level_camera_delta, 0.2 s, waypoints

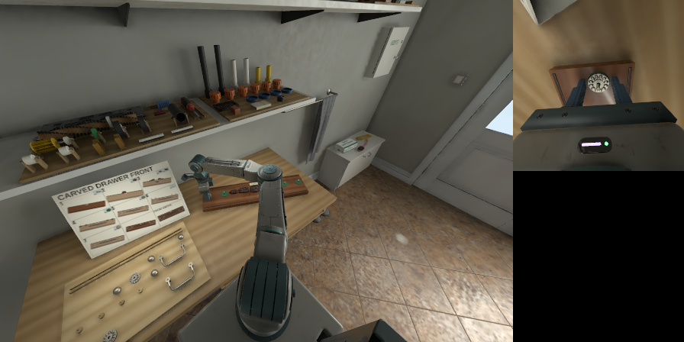R -273 735 623, 0 100 0, -21 0 98, 46. Base. Camera 772, 0 67 75, 100 0 0

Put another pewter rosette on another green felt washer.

R500491500 B500500500
